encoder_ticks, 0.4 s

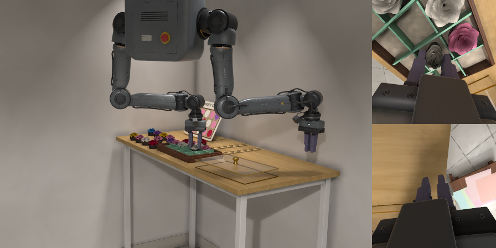R joints -6 2 54 102 30 -102 -68, 201 -590 887, 0 0 -100, -28 -96 0, 16. L joints -7 8 -54 103 -29 -93 100, 193 -41 835, 1 0 -100, 30 -95 0, 32. Torso joints 553. Base. Camera -1684 -1130 1299, 84 51 -16, 52 -85 1
1983,2074,2667,3209,2395,887,1274,16,1966,2137,1436,3224,1720,989,3191,32,553,0,0,2048

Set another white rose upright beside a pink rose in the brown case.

1983,2074,2668,3209,2395,887,1274,16,1973,2140,1429,3208,1724,1006,3195,29,553,0,0,2048
